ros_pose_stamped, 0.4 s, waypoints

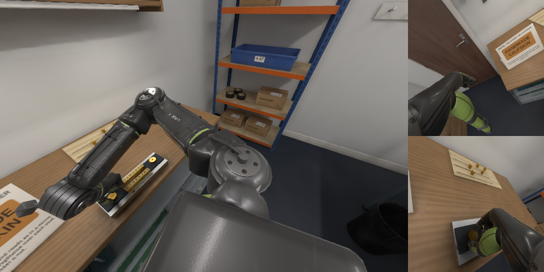R 439 -169 47, 0 1 -100, 60 -80 -1, 12, tips 15 28 124, 15 65 125, 7 43 67, -10 40 59, -21 39 54. L 350 353 344, 0 0 -100, -100 0 0, 96, tips 15 12 123, 21 -106 124, 4 -106 125, -13 -107 122, -28 -104 102. Base. Head -70 42. Camera 50 -77 537, 25 -70 -67, -94 -34 0
right_pose: {position: {x: 0.4387, y: -0.1688, z: 0.0473}, orientation: {x: -0.949, y: -0.314, z: -0.002, w: 0.005}}
right_gripper: {position: 0.0117}
right_thumb: {thumb_x: 0.0148, thumb_y: 0.0276, thumb_z: 0.1241}
right_index: {index_x: 0.0152, index_y: 0.0654, index_z: 0.1253}
right_middle: {middle_x: 0.0066, middle_y: 0.0433, middle_z: 0.0670}
right_ring: {ring_x: -0.0097, ring_y: 0.0403, ring_z: 0.0593}
right_little: {little_x: -0.0210, little_y: 0.0393, little_z: 0.0538}
left_pose: {position: {x: 0.3503, y: 0.3531, z: 0.3439}, orientation: {x: 0.707, y: -0.707, z: 0.000, w: 0.001}}
left_gripper: {position: 0.0960}
left_thumb: {thumb_x: 0.0151, thumb_y: 0.0120, thumb_z: 0.1231}
left_index: {index_x: 0.0211, index_y: -0.1057, index_z: 0.1242}
left_middle: {middle_x: 0.0040, middle_y: -0.1062, middle_z: 0.1253}
left_ring: {ring_x: -0.0125, ring_y: -0.1069, ring_z: 0.1215}
left_little: {little_x: -0.0281, little_y: -0.1044, little_z: 0.1022}
base: {forward: 0.0000, left: 0.0000, turn_left: 0.000}
head: {pan: -1.222, tilt: 0.738}

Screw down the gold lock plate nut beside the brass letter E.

right_pose: {position: {x: 0.4370, y: -0.1673, z: 0.0473}, orientation: {x: -1.000, y: 0.002, z: -0.001, w: 0.003}}
right_gripper: {position: 0.0000}
right_thumb: {thumb_x: 0.0165, thumb_y: 0.0409, thumb_z: 0.1206}
right_index: {index_x: 0.0174, index_y: 0.0511, index_z: 0.1208}
right_middle: {middle_x: 0.0066, middle_y: 0.0443, middle_z: 0.0632}
right_ring: {ring_x: -0.0097, ring_y: 0.0421, ring_z: 0.0557}
right_little: {little_x: -0.0210, little_y: 0.0403, little_z: 0.0524}
left_pose: {position: {x: 0.3502, y: 0.3531, z: 0.3437}, orientation: {x: 0.707, y: -0.707, z: 0.000, w: 0.002}}
